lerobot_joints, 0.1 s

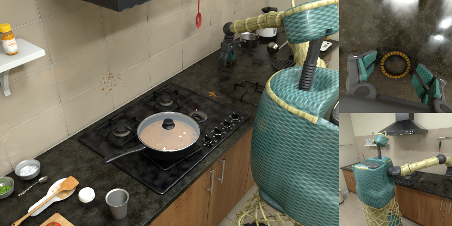R joints 119 54 25 62 -53 -64 -10, 799 -739 17, 0 0 -100, 0 100 0, 96. Torso joints 629. Base. Camera -261 1117 1098, 53 -62 -58, -77 -64 -1
{"j1.pos": 118.6, "j2.pos": 53.7, "j3.pos": 24.6, "j4.pos": 62.2, "j5.pos": -52.6, "j6.pos": -64.1, "j7.pos": -9.9, "grip.pos": 86, "t1.pos": 629.4, "forward.pos": 0.0, "left.pos": 0.0, "turn_left.pos": 0.0}

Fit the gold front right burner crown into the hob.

{"j1.pos": 118.4, "j2.pos": 53.8, "j3.pos": 24.6, "j4.pos": 62.3, "j5.pos": -52.6, "j6.pos": -63.8, "j7.pos": -9.9, "grip.pos": 86, "t1.pos": 629.5, "forward.pos": 0.0, "left.pos": 0.0, "turn_left.pos": 0.0}
